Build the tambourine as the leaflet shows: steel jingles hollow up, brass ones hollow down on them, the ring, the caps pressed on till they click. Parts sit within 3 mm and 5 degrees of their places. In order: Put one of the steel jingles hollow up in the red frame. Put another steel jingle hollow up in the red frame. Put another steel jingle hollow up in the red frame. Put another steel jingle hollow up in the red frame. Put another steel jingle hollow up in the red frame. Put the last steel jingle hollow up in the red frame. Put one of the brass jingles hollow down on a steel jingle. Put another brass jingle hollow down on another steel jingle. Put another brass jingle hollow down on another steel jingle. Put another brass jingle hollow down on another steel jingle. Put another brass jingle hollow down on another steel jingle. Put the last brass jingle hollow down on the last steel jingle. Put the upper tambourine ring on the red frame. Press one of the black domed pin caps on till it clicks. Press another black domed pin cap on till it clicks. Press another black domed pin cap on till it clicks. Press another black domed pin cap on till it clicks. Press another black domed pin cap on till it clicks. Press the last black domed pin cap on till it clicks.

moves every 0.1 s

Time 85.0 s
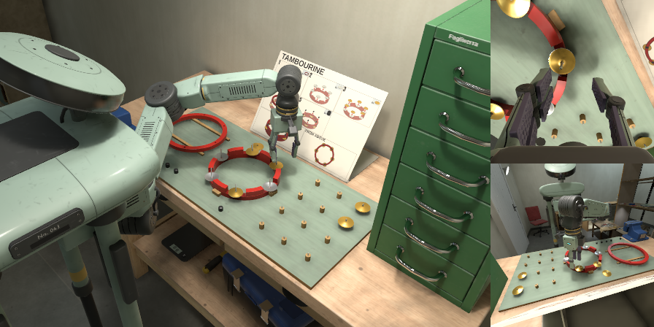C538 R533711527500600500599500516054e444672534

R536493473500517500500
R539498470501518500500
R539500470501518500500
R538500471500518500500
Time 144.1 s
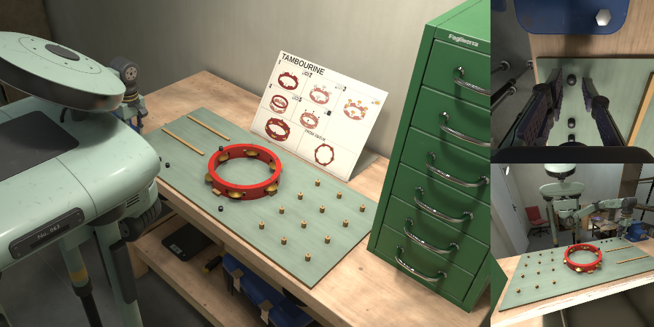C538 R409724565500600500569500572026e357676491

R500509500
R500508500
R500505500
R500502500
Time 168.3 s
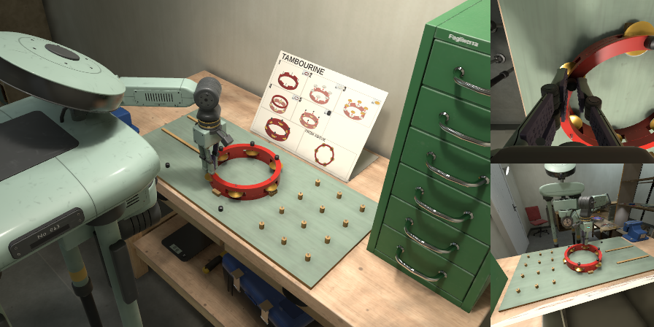C538 R477716517500600500569500572012e386662516

hold
hold
R500500500500500500514
hold
hold
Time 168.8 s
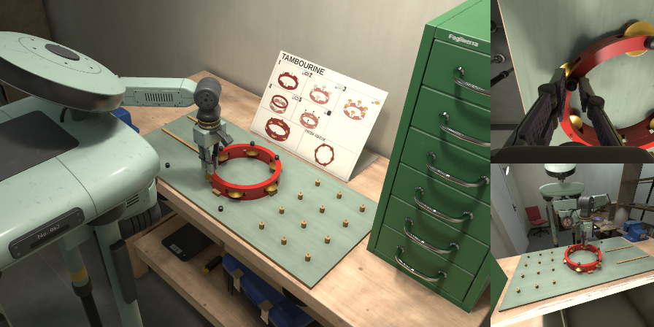C538 R477716517500600500569499572021e386662516

hold
hold
hold
R500496500
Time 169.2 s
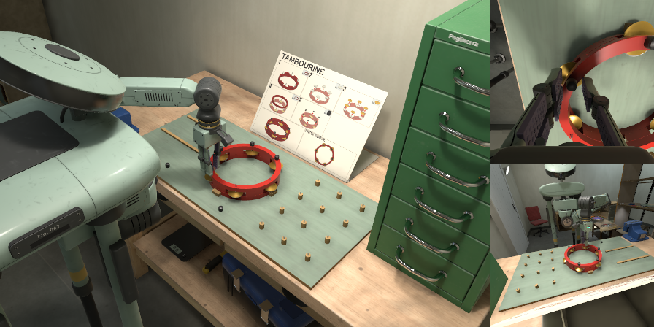C538 R477715517500600500569500572026e386662516

R499488500
R493485503
R482488510
R470494516
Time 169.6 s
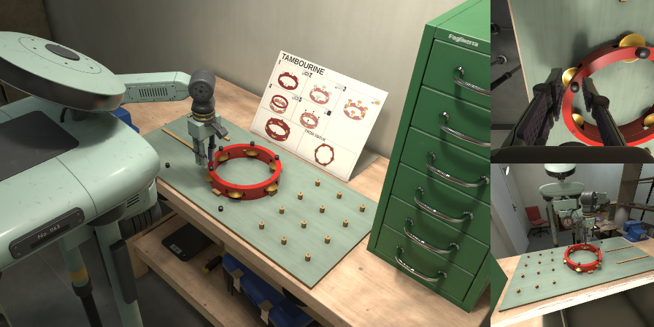C538 R471710520501600500569499572026e383662514

R461498520
R457500522
R456502522
R459506521e474514478
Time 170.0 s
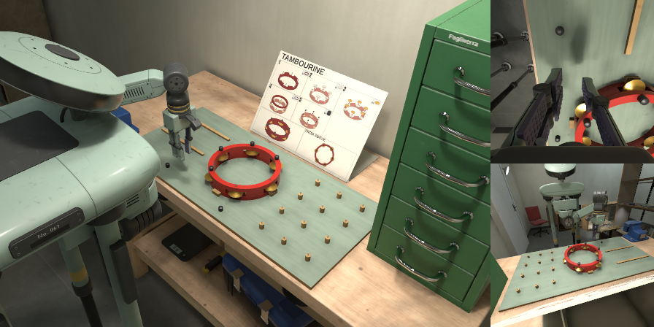C538 R453710529501600500569499572026e369670505

R465510518e480502476
R471515515e483498477
R478521512e487504484
R487522507
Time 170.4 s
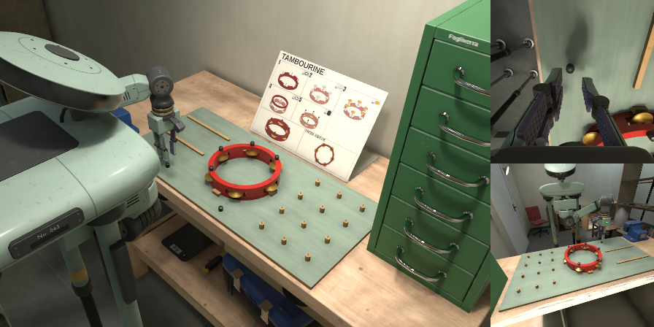C538 R441718535501600500569500572026e361672496

R493520504
R498513501
R499506500
R500501500
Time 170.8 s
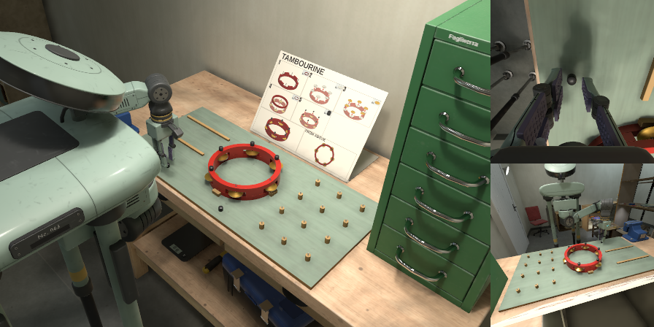C538 R440723535500600500569500572026e360675495

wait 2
R500503500
R500506500
R500508500
R500508500
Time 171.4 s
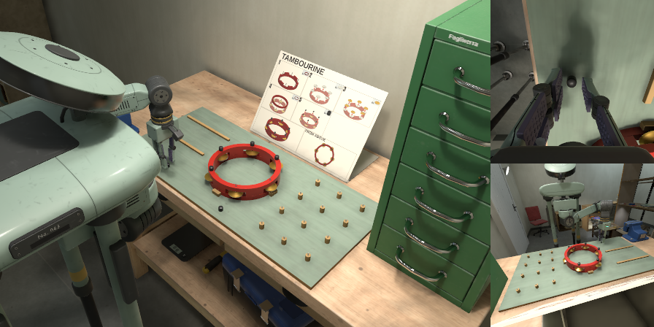C538 R440725535500600500569500572026e360676495

R500507500
R500505500
hold
hold
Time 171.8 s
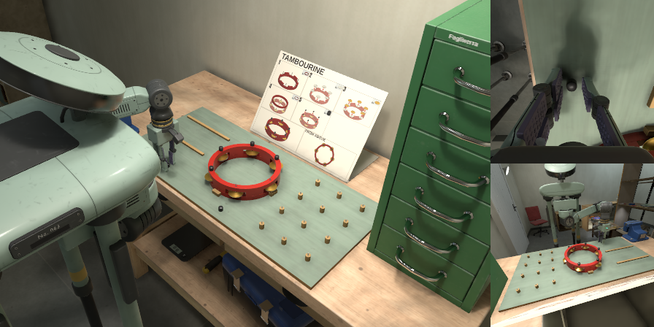C538 R440727535500600500569500572026e359678495

hold
R500500500500500500474
hold
hold
hold
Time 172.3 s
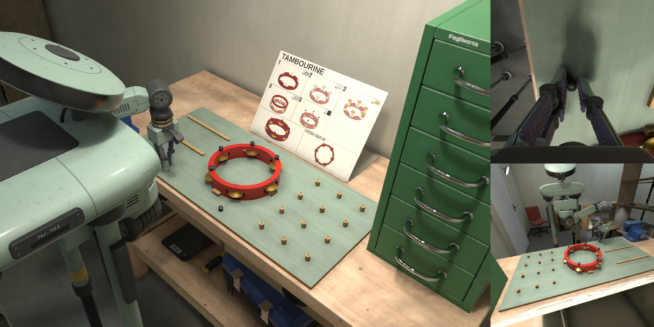C538 R440727535500600500569500572013e359678495

hold
hold
R500495500
R500486500
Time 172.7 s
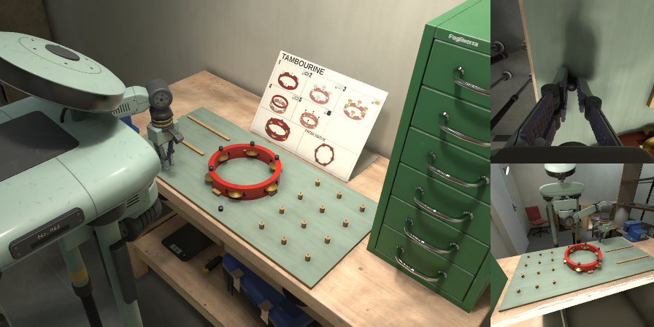C538 R440726535500600500569500572012e359677495

R502478499
R507473496
R512474492
R518478488
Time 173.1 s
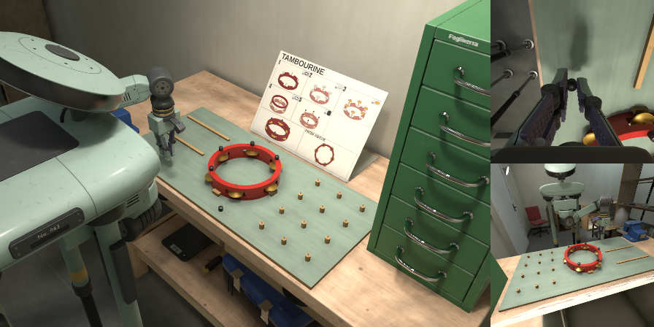C538 R443716533500600500569499572012e362671496

R526483483
R533488478
R538494475
R541498472
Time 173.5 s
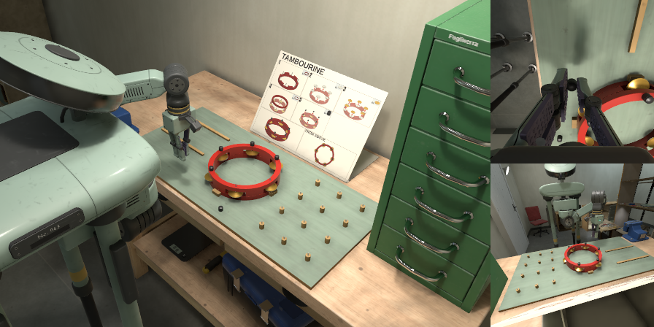C538 R457710525500600501569500573012e370664503

R542500471e532493527
R543500471e537498531
R543500472e542503533
R543500471e546501530
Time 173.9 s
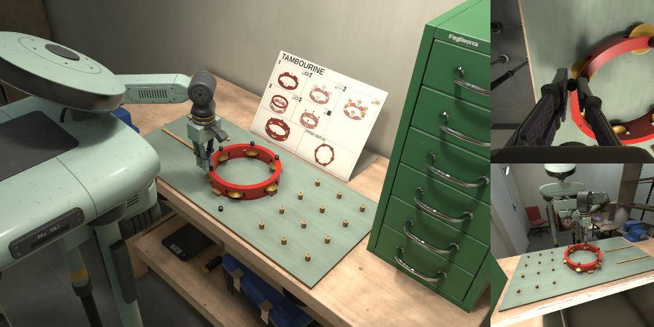C538 R476710512500600501569500573012e386661516

R543501472e549504529
R540501473e548499522
R532504478e540499515
R521507486e528510514
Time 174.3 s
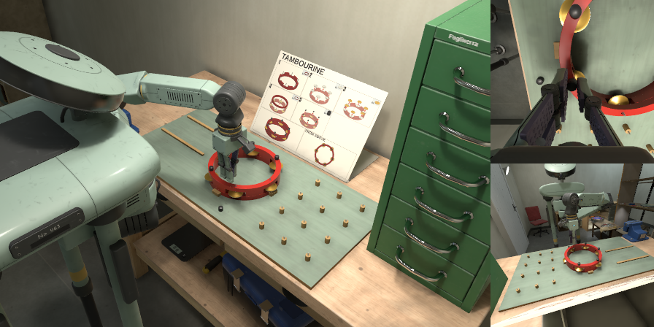C538 R493711501499600501569500573012e407660526

R512507493e517514511
Re507508505
hold
hold
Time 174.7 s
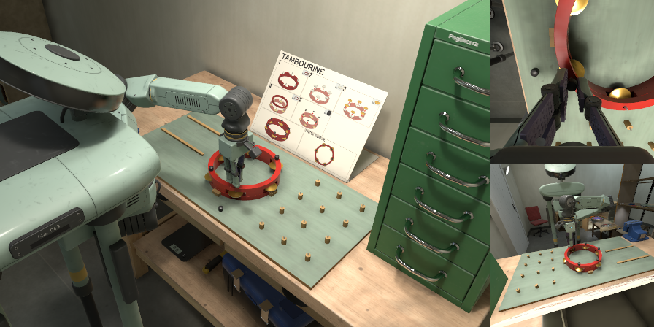C538 R496712499500600500569500573012e411664529

R500502500
R501503500
R501504500
R500505500
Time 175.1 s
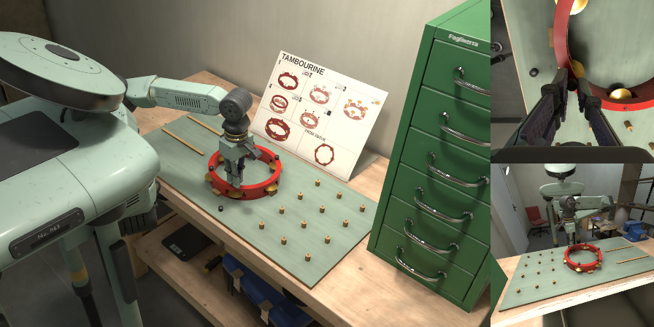C538 R496713499500600500569500572012e411664529

R500505500
R500503500
R500502500
hold
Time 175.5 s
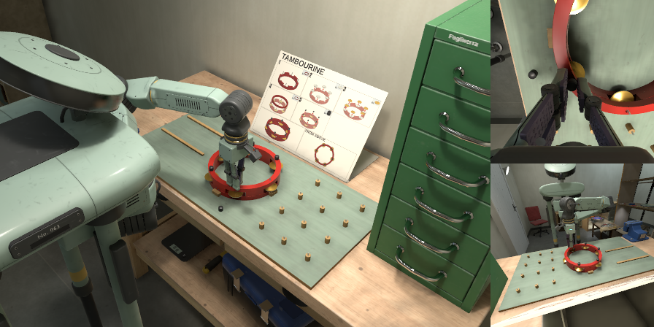C538 R496715499500600500569500572012e411665529

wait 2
R500502500
R500505500
R500506500
R500507500
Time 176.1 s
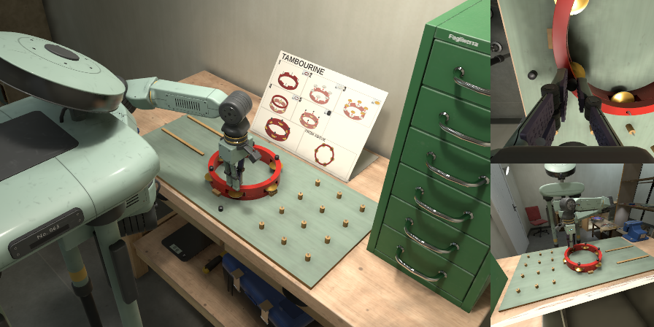C538 R496715499500600500569499572012e411665529

R501507500
hold
R500504500
R500502500
R500501500
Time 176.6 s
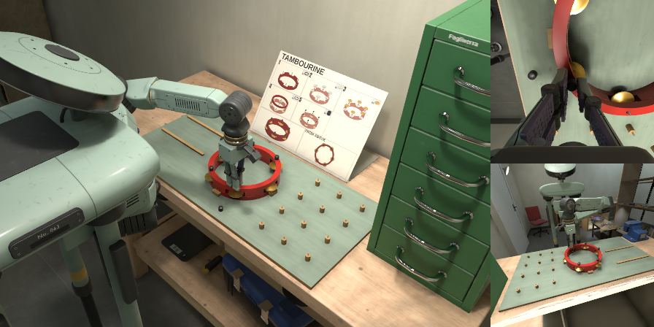C538 R496715499500600500569499572012e411665529

hold
hold
R501501500500500500514
hold
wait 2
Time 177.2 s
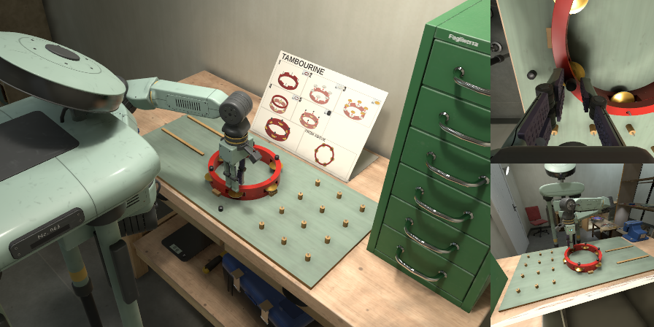C538 R496716499500600500569499572025e411665529

hold
hold
R499496500
R499488499
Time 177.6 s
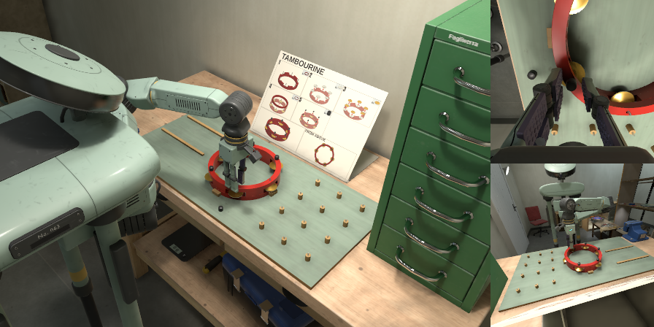C538 R496715499500600500569499572026e411665529

R495485494
R488488484
R483497477
R481506474
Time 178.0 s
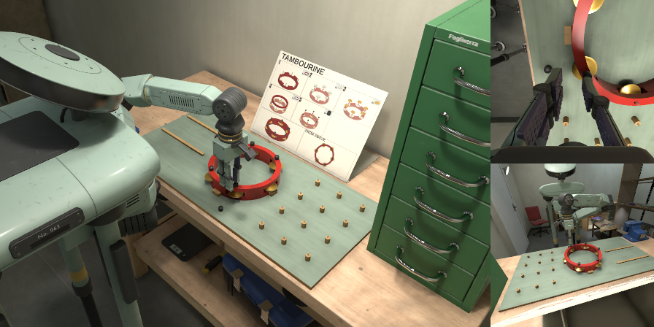C538 R491711493501600501569499572026e409663527

R483515478
R487522483
R492525489
R496521495
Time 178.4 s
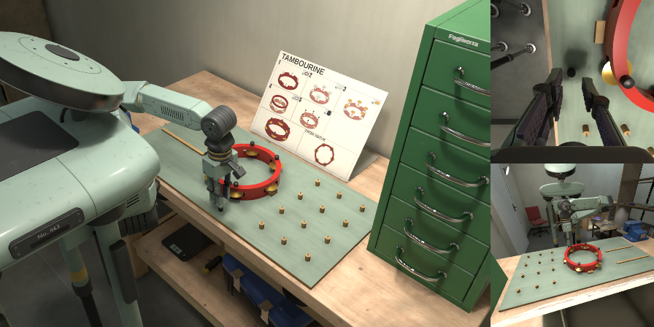C538 R486719485501600501569499572026e406665527

R499513498
R500506500
hold
hold
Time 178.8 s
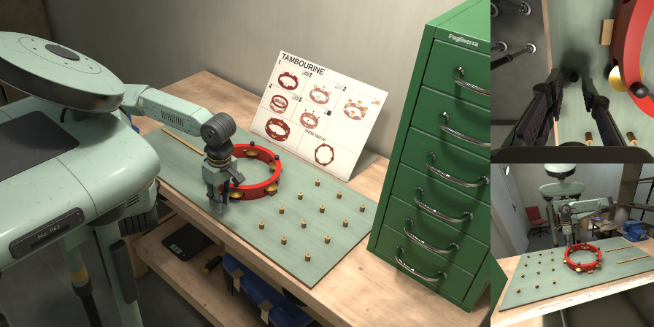C538 R485723485500600500569499572026e406666528

hold
R499501502
R499502505
R499504504
R500507501
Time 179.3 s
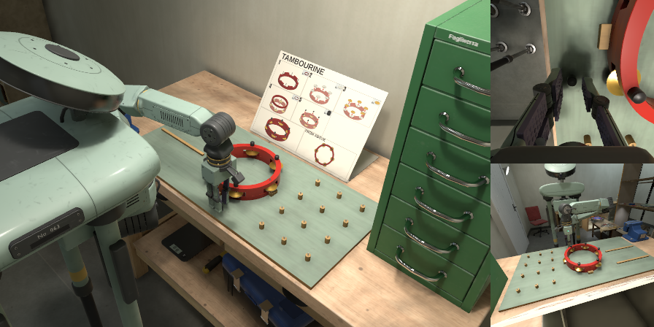C538 R485724486500600500569500573026e405667528

R500508500
R500507500
R500505500
R500503500
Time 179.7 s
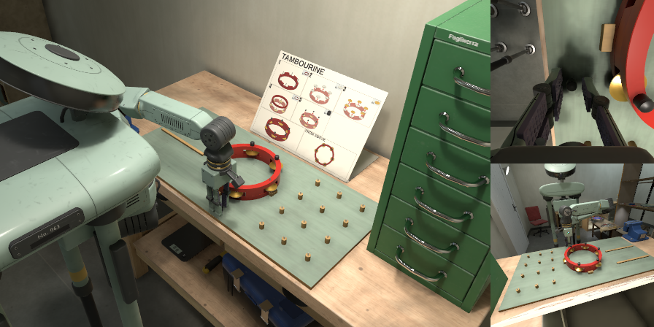C538 R485727486500600500569500573026e405668528

hold
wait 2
R500500499500500500474
hold
hold
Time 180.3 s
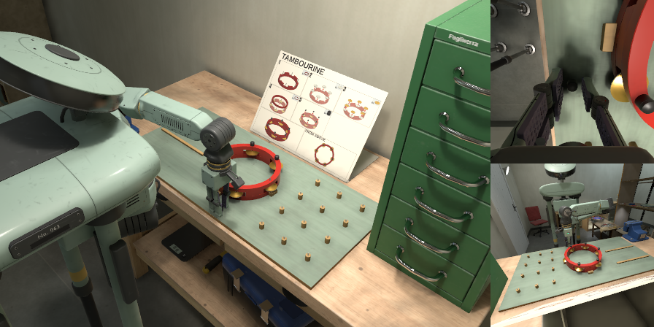C538 R485727486500600500569499573023e405668528

hold
hold
hold
hold
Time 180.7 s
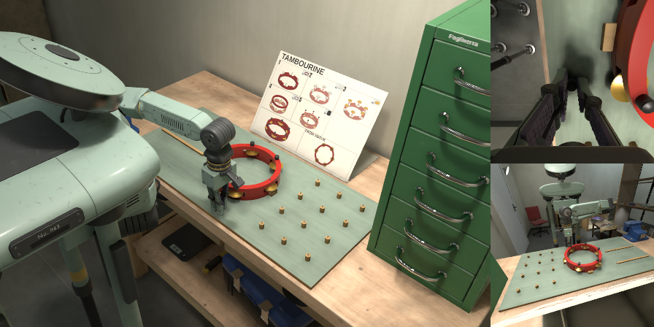C538 R485727486500600500569499572012e405668528

hold
R500496500
R500487500
R502479502
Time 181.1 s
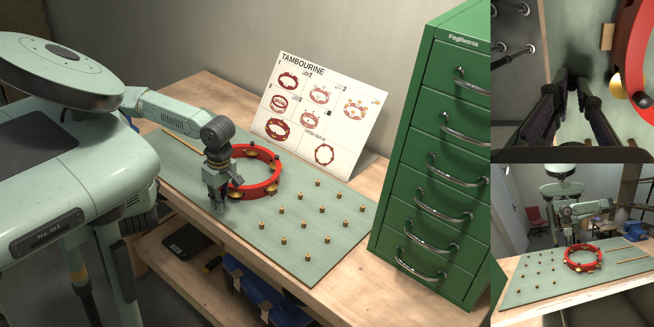C538 R485724486501600500569499572012e405667528

R506474504
R512474506
R519478510
R526483514
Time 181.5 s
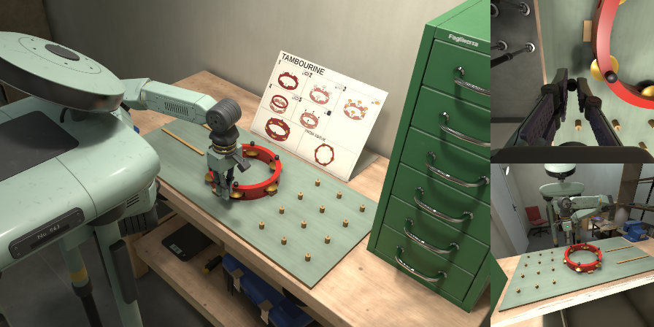C538 R490714489500600500569500572012e409663528

R533488518
R539492521
R541497523
R541500524
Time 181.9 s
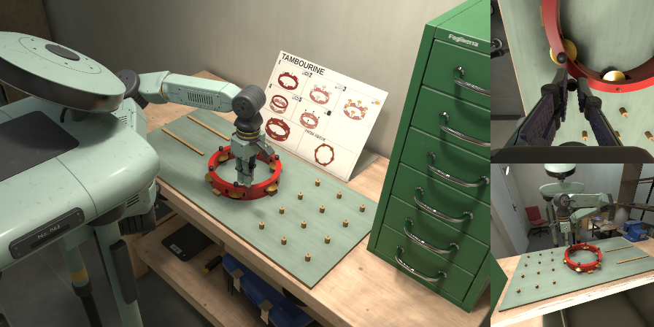C538 R506710498500600500569501572012e422661529

R541501523
R533504518
R521507512
R511507506
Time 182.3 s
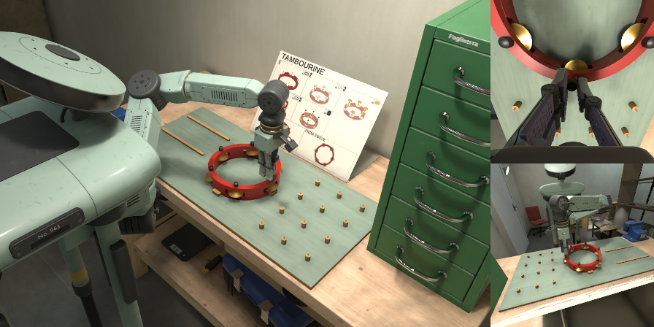C538 R520711506500600500569500572012e434662531

R504504502
hold
hold
hold
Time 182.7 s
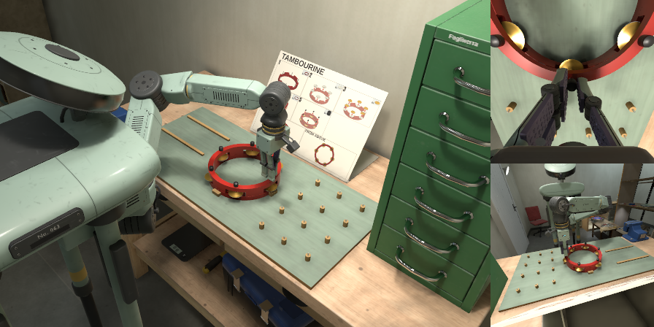C538 R521712506500600500569499573012e435662531

R500502501
R499503501
R499504500
R500504500
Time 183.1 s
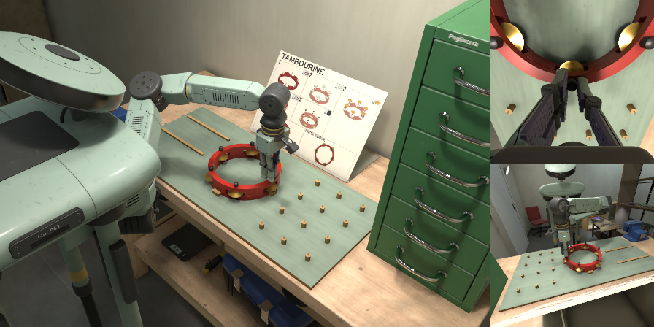C538 R521714507500600500569499572012e434663531

R500504500
R500504500
hold
hold
hold
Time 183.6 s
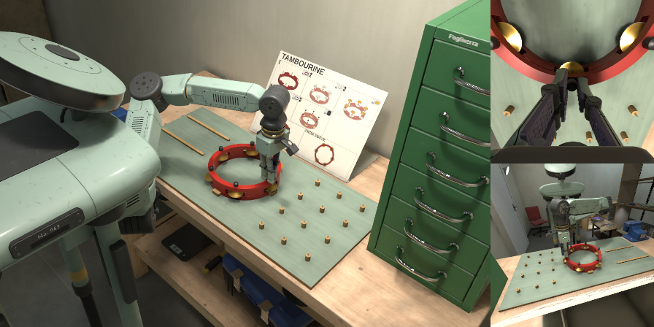C538 R521715507500600500569499572012e434663531

R500502500
R500505500
R500506500
R500507500
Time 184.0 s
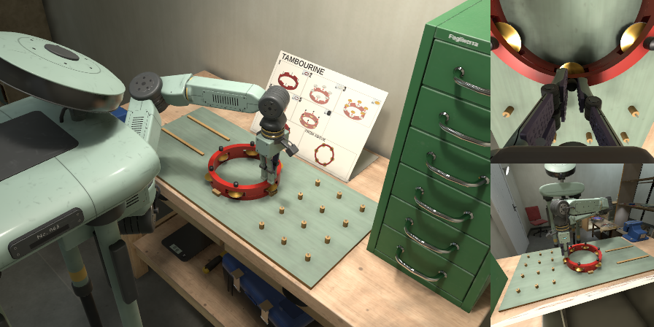C538 R521715507501600501569499572012e434663531

R500507500
hold
R500504500
R500501500
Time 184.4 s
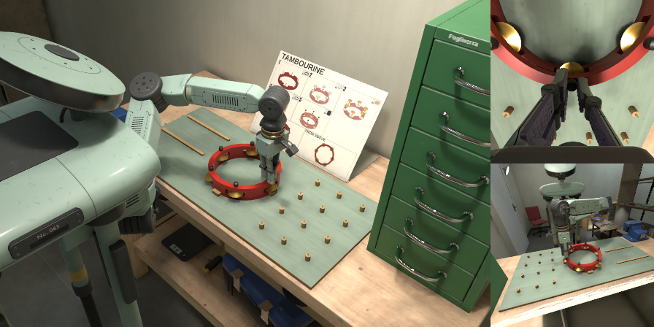C538 R521716507501600501569499572012e434664531

hold
hold
R500500500500500500520
hold
hold
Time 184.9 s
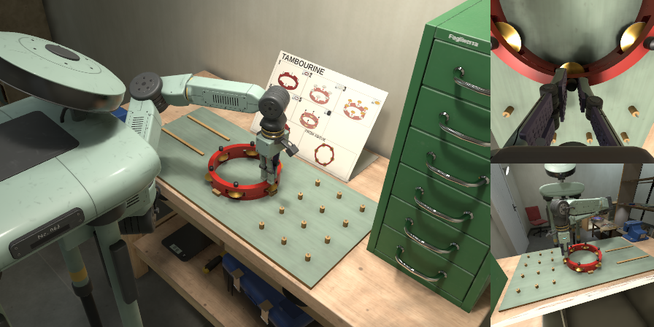C538 R521716507501600501569499572017e434663531

hold
hold
hold
R500495500
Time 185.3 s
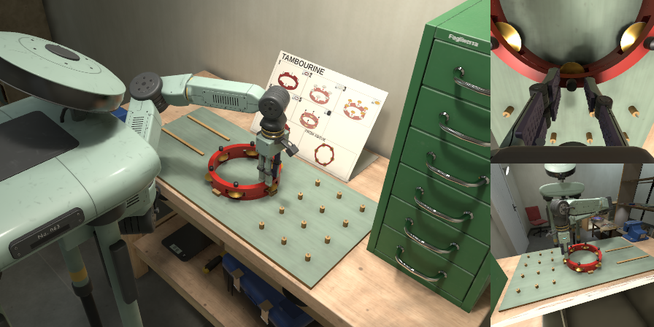C538 R521716507500600501569499572032e434663531

R500485500
R498474498
R496464495
R491463490
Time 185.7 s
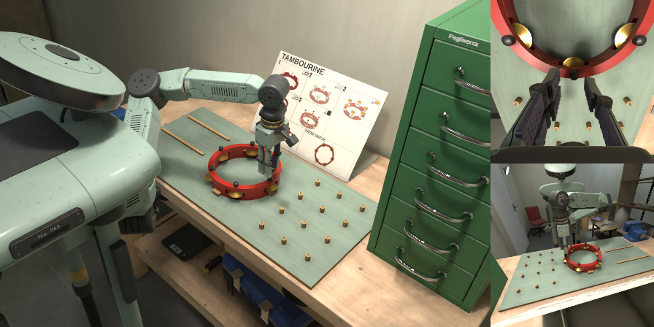C538 R520705506501600501569499572032e434659529

R485468485e495493497
R478475479e494501500
R473482473
R474488473
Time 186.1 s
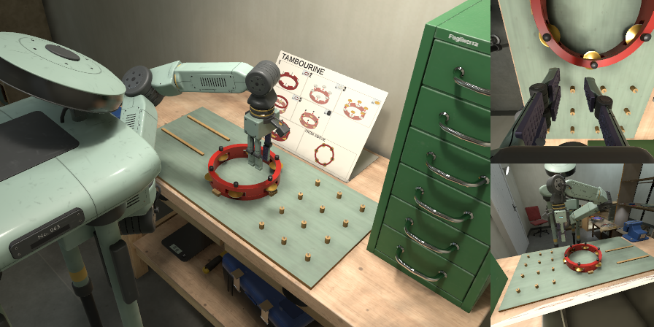C538 R511693497501600501569499572032e430657528

R480492479
R488496488
R495499495499500501500
hold
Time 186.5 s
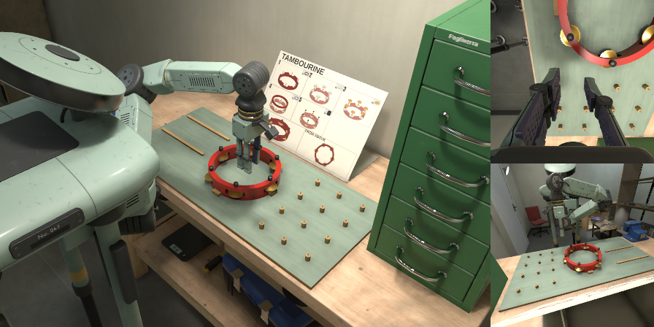C538 R505691490501600501569499572032e427655527

hold
hold
hold
hold
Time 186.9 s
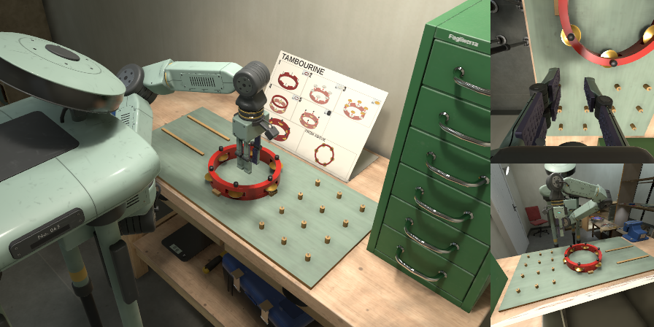C538 R505691490500600500569500572032e427655527

hold
hold
hold
hold
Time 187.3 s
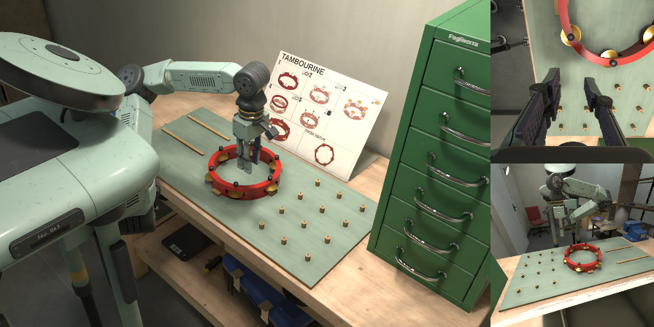C538 R505691490500600500569500572032e427655527

done
